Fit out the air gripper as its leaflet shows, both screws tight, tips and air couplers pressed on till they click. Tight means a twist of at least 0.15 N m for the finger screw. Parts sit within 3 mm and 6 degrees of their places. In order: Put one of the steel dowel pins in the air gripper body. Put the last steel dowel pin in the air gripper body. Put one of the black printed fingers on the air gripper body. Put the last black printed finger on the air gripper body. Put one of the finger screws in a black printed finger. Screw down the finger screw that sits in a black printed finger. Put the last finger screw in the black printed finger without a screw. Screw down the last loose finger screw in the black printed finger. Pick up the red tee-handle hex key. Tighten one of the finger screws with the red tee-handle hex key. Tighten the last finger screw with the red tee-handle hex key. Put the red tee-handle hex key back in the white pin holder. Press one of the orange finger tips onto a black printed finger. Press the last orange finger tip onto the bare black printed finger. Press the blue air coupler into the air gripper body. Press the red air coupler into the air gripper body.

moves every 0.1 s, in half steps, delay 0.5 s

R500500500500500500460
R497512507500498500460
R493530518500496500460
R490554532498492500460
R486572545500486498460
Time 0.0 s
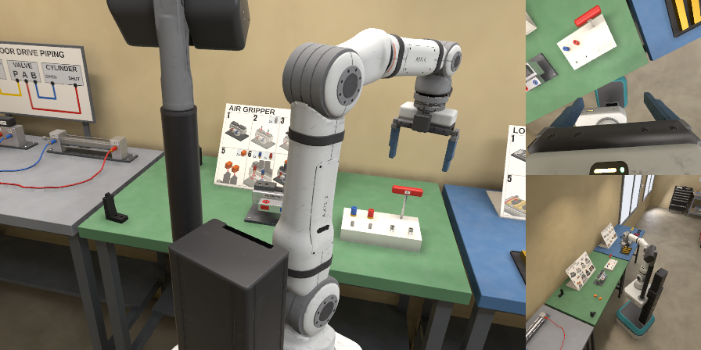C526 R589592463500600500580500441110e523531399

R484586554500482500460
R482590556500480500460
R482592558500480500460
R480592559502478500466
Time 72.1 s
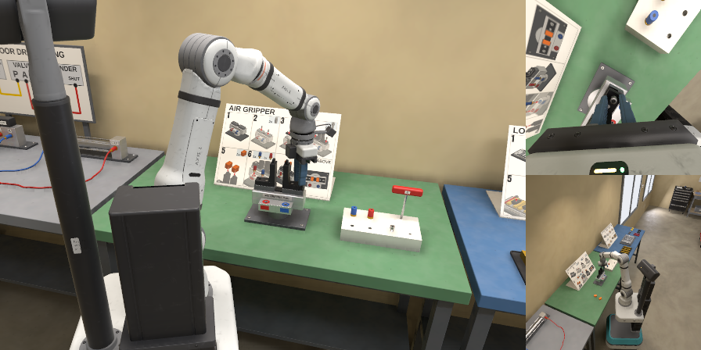C526 R529636523500600500545500411020e473536462

R500500500500372500500
R502498498500372500500
R500500500500372500500
R500500500500372500500
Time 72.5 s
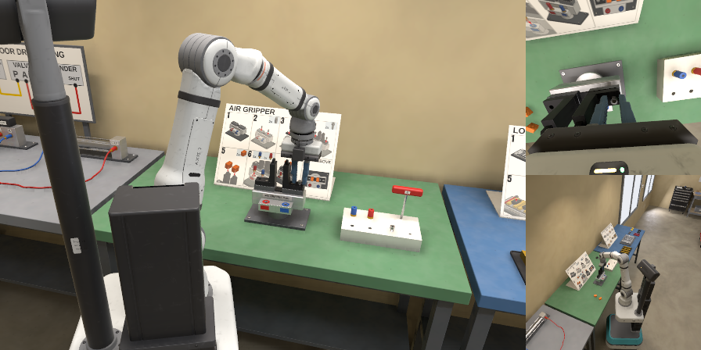C526 R529636523500600500598500480020e473536462

R500500500500372500500
R500500500498372500500
R500500500498372500500
R500500500500380500480
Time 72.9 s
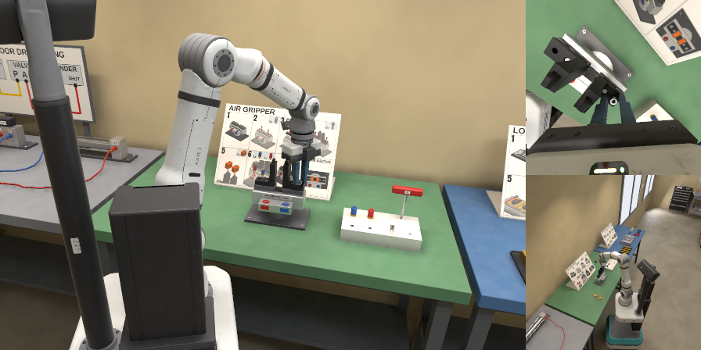C526 R529636523500600500577500564020e473536462

R500498500500420500500
hold
R500500500
hold
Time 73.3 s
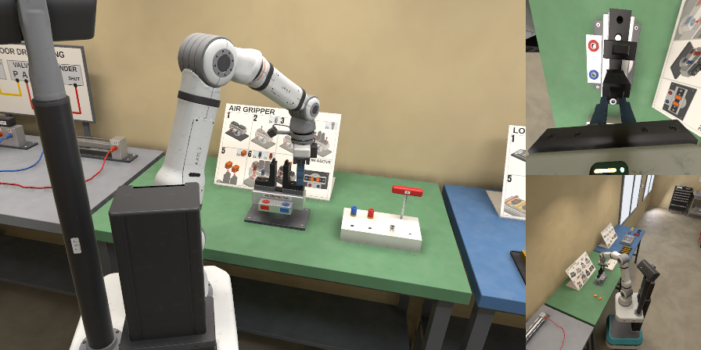C526 R529636522500600500498500600020e472535462

hold
hold
hold
R500500502500550500500
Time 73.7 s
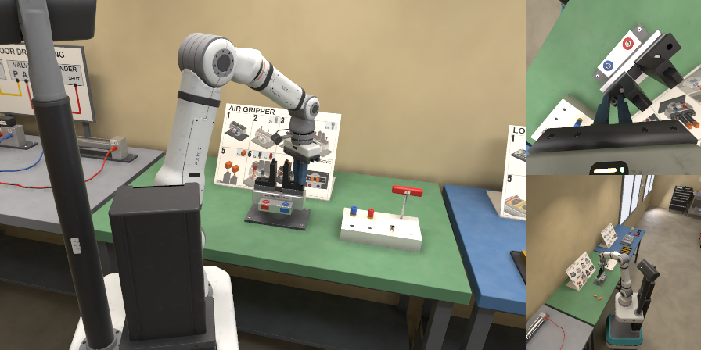C526 R529636522501600500443501582012e472535462

R500500500502600500500
R500500500502626500500
R500500500502628500500
R500500500500628500500
R500500500500628500500
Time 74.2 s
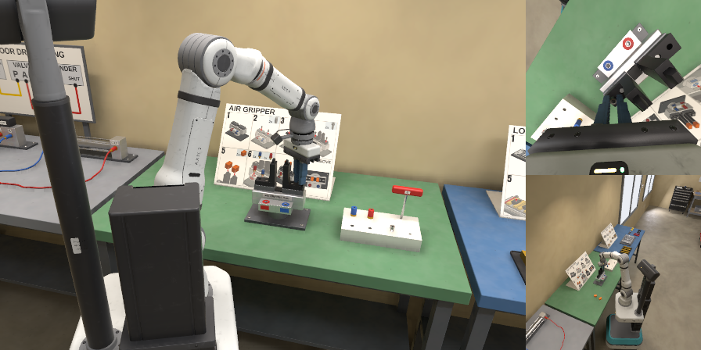C526 R529636522501600500445501584012e472535462

R500500500500628500500
R500500500500628500500
R500500500500628500500
R500500500500628500500
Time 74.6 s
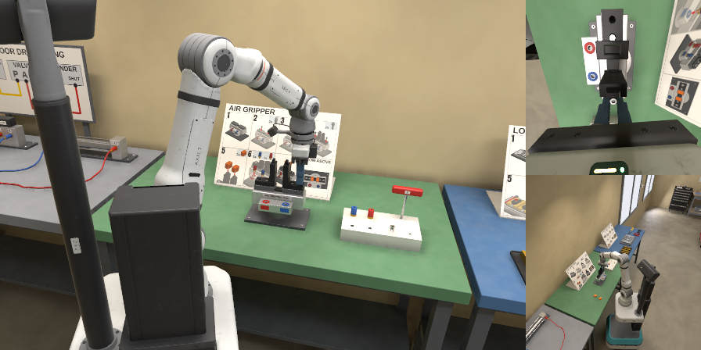C526 R529636522500600500528500596012e472535462

R500500500500628500500
R498500500500628500500
R498500500500628500500
R498500500500628498500
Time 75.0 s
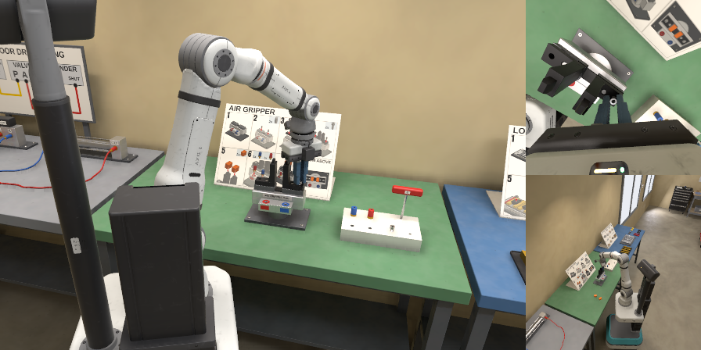C526 R529636523500600500593500537012e473536462

R498500500500628498500
R498500500502628500500
R498500500502628500500
R498500500502628500500
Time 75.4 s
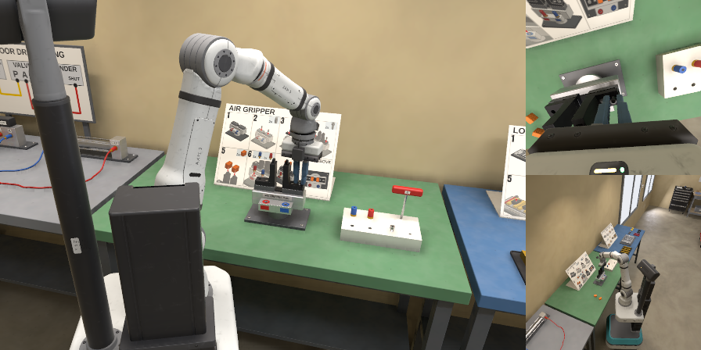C526 R529636523499600500587500451012e473536462

R498500500500628500500
R498500500502628500500
R498500500502628500500
R498500500502628500500
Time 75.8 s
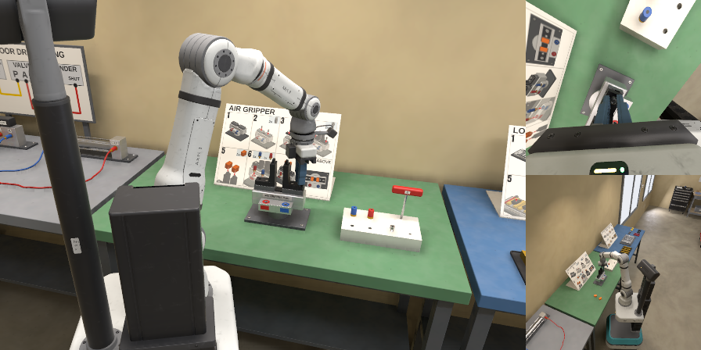C526 R529636522500600500516500401012e473536462

R498500500500628500500
R498500502500628500500
R498500502502628500500
R498500502502620500515
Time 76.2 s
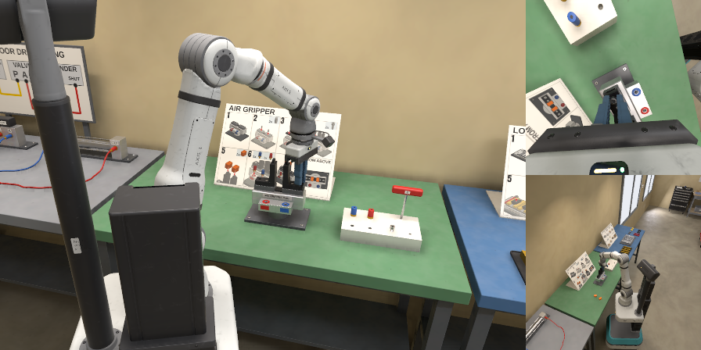C526 R529636522500600500432500426012e473536462

R498500502502578500508
R498500502500532500500
R500500500
R502500498500492500500
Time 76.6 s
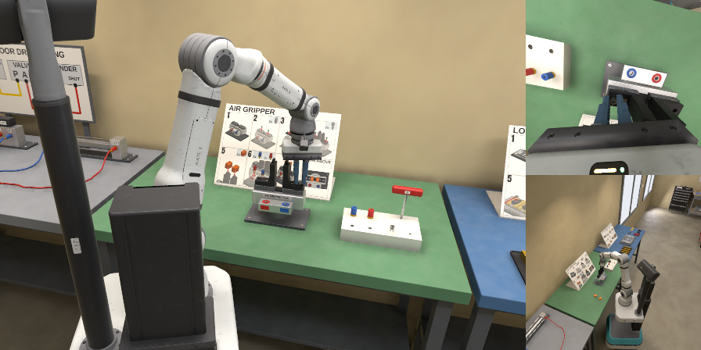C526 R529636522500600500400500507012e473536462

R500500500500450500500
R500500500500404500500
R500500500500378500500
R500500500500372500500
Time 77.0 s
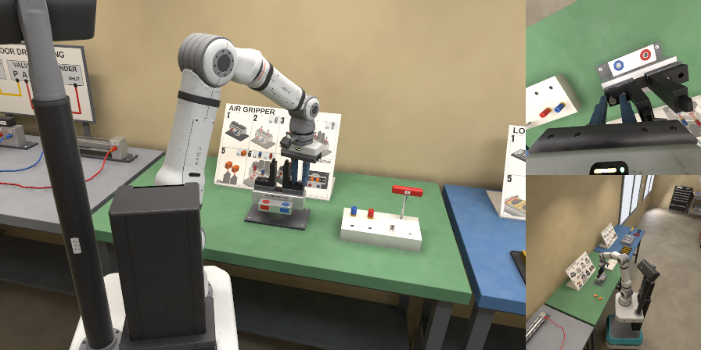C526 R529636523500600500414500551019e472535462

R500498500500372500500
R500500500498372500500
R500500500498372500500
R500500500498372502500
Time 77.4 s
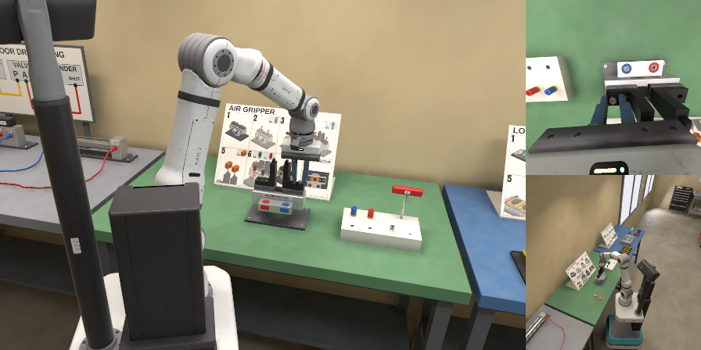C526 R529636523500600500400500509020e472535462

R500500500500372502500
R500500500500372500500
R500500500500372500500
R500498500500372500500
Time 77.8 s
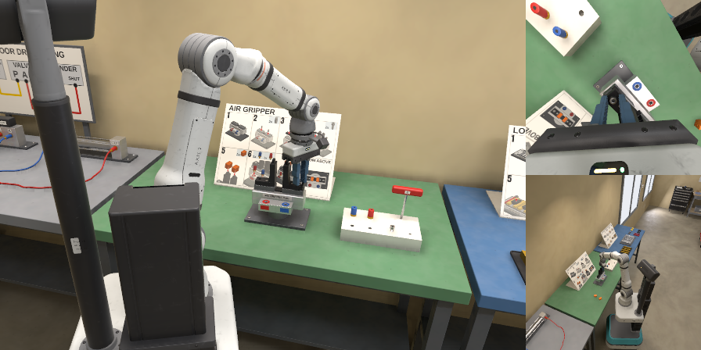C526 R529636522500600500431500428020e472535462

R500500500498372500500
R500500500498372500500
R498500500500372500500
R500500500500372500500
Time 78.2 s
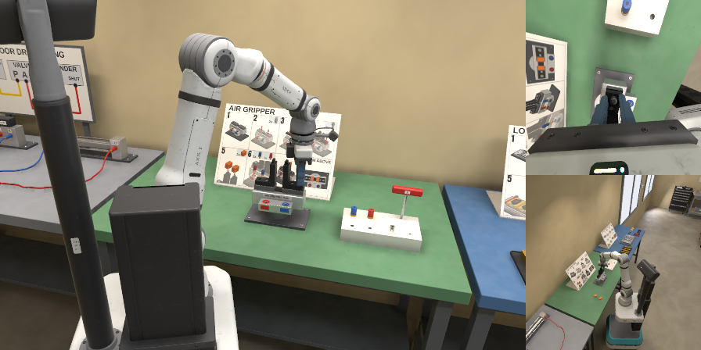C526 R529636523500600500513500401020e473536462

R500498498500372500500
R500500500498372500500
R502500500500372500500
R500500500500372500500
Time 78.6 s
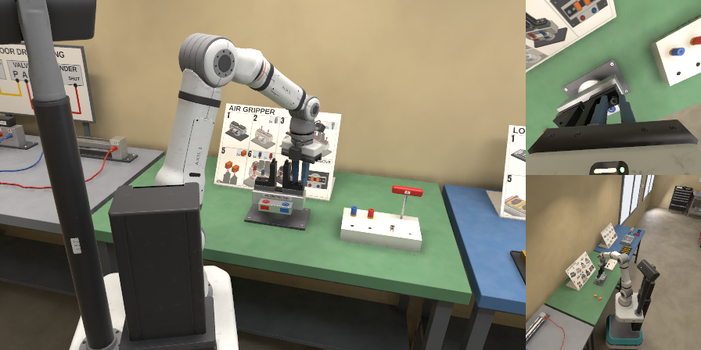C526 R529636523500600499586500449020e473536462

R500498498500372500500
R500500500498372500500
R500500500498372500500
R500500500500372500500
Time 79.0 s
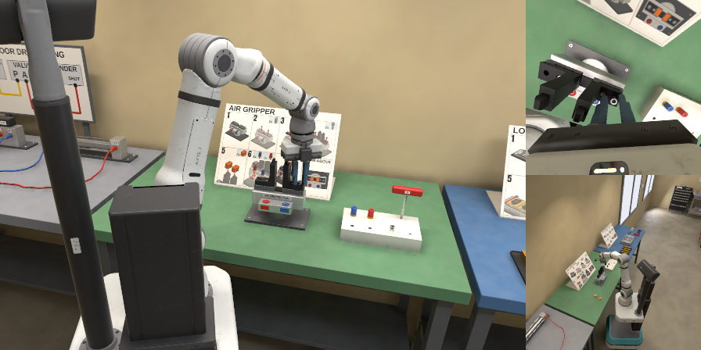C526 R529636523500600499594500535020e473536462

R500500500500372500500
R500500500500380500480
R500500500500422500500
R500500500500468500500
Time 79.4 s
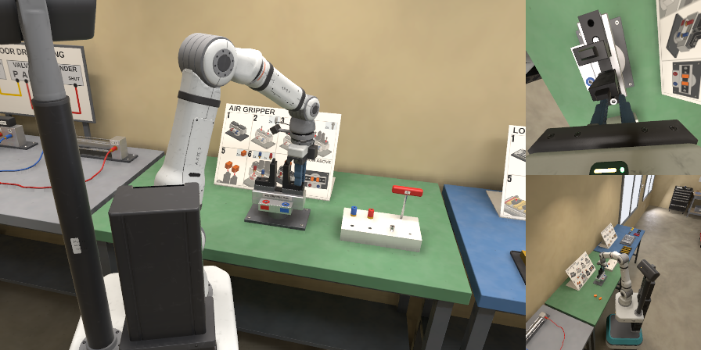C526 R529636522500600499531500595020e473536462

hold
hold
hold
hold
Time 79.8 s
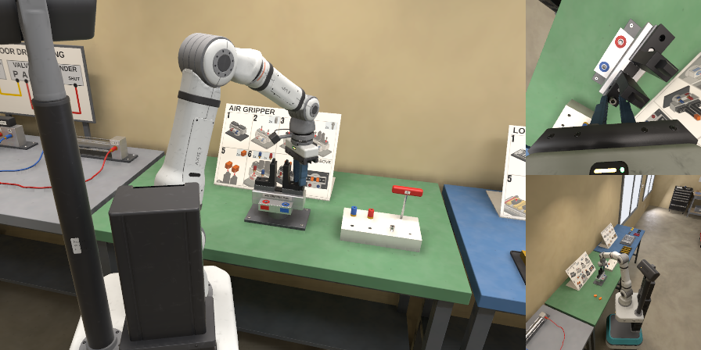C526 R529636523501600500449500586019e472536462

hold
R500500500500550500500
R500500500500600500500
R500500500502626500500
R500500500502628500500
R500500500500628500500
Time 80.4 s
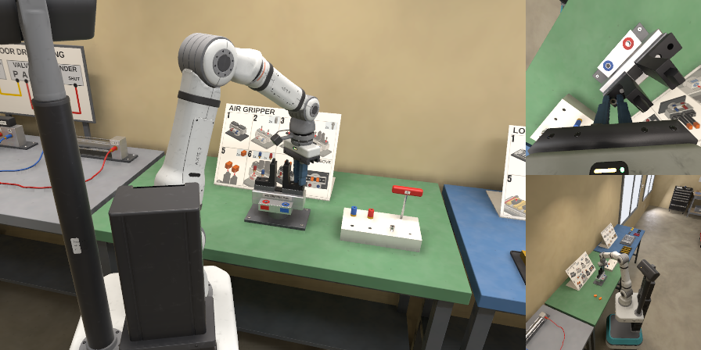C526 R529636522501600500443500582012e472535462

R500500500500628500500
R500500500500628500500
R500500500500628500500
R500500500500628500500
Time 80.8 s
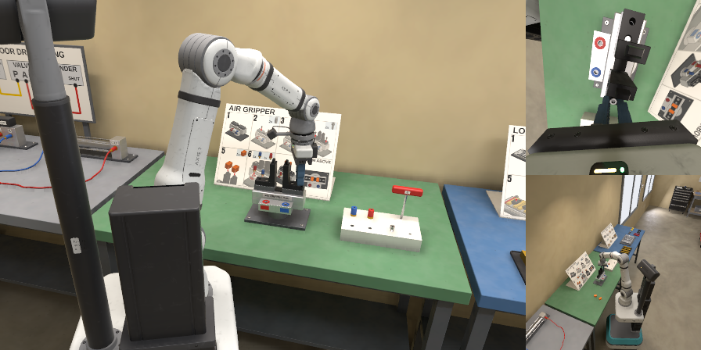C526 R529636522501600500506500600012e473536462

R500500500500628500500
R500500500500628500500
R498500500502628500500
R498500500500628498500
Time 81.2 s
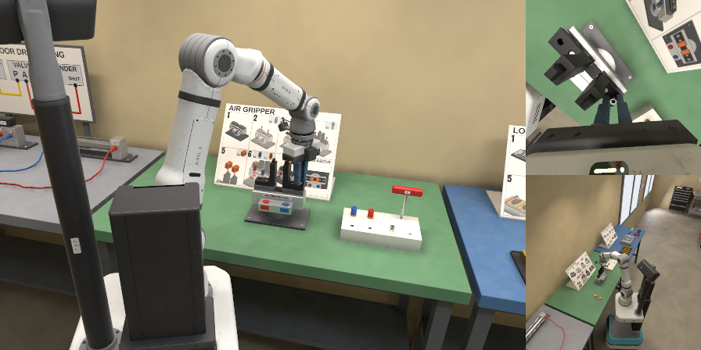C526 R529636523500600500582500557012e473536462

R498500500500628500500
R498500500500628500500
R498500500502628500500
R498500500502628500500
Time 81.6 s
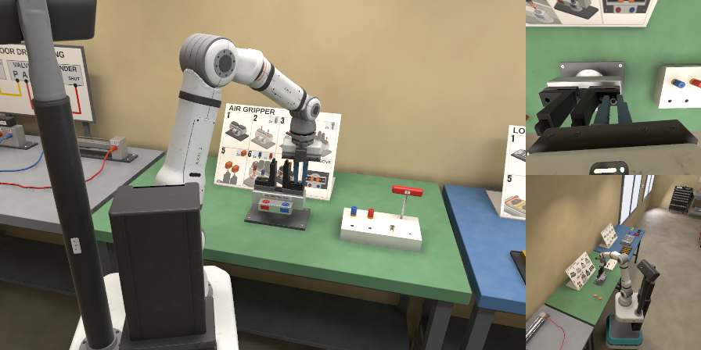C526 R529636523499600499596500472012e473536462

R498500500500628500500
R498500500500628500500
R498500500502628500500
R498500500502628500500
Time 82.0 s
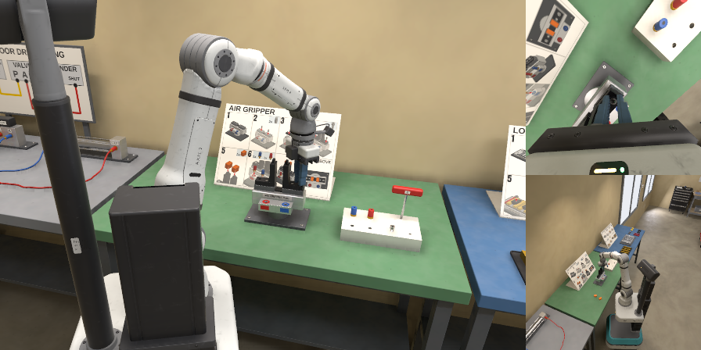C526 R529636522500600500537500407012e473536462

R498500500502628500500
R498500500500628500500
R498500500500628500500
R498500502502628500500
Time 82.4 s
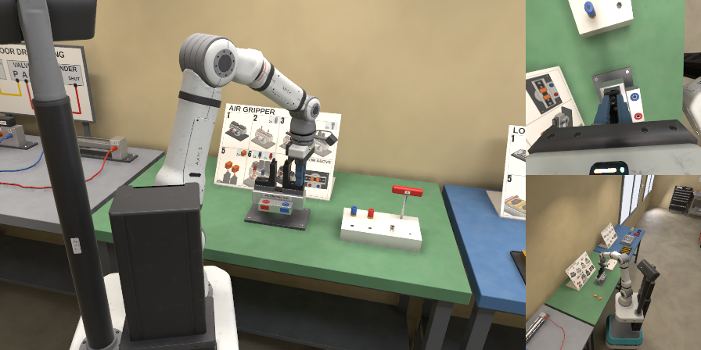C526 R529636522500600500451500413012e473536462

R498500502502620500500
R498500502500578500500
R498500502500532500500
R500500502500506500500
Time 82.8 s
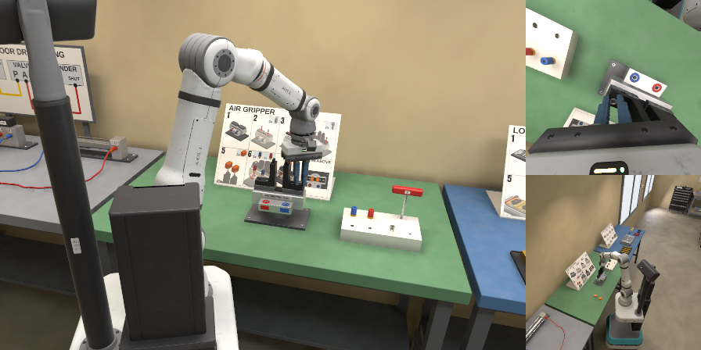C526 R529636522500600500401500484012e473536462

hold
R500500502500500500514
R500500502500500500509
hold
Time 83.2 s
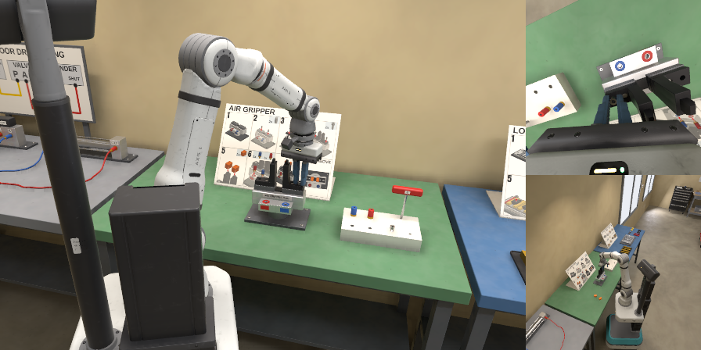C526 R529636522500600500413500550012e473536462

hold
R500498498
hold
hold
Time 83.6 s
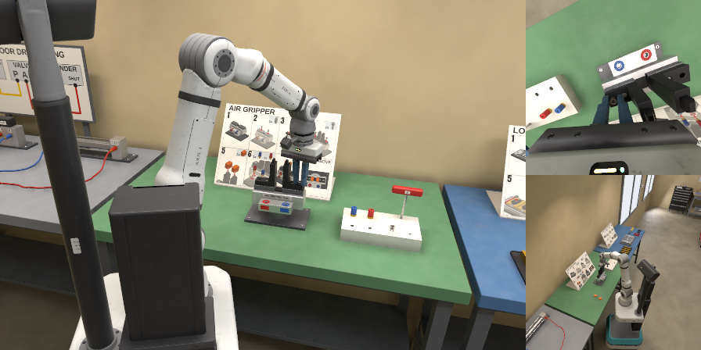C526 R529636523500600500414500551019e473536462

hold
R507480497500486500500
R519462490500472500505
R539462482500450500500
R558480473500430500500
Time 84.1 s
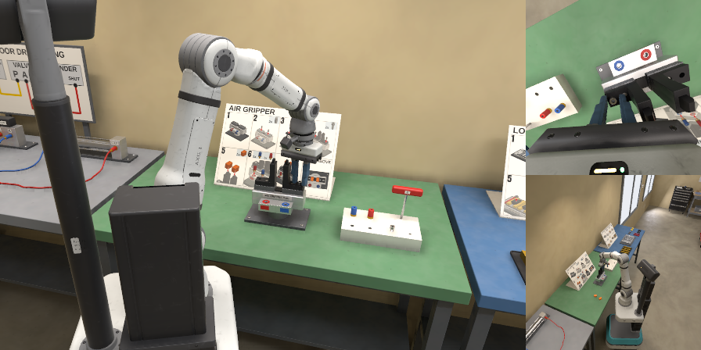C526 R529636522500600500414500551021e473536462

R573496468500410500500
R579504463500398500500
R577508463500390500500
R573512466498388500500
